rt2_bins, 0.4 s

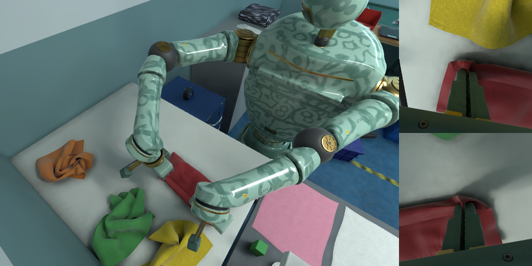R 611 -239 812, -11 2 -99, -12 -99 -1, 2. L 634 -25 817, -11 0 -99, -12 -99 1, 2. Base. Camera 773 7 1405, -51 -32 -79, -57 82 4

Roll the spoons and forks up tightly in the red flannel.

0 128 128 124 128 128 128 248 128 128 123 128 128 128 248 128 128 128
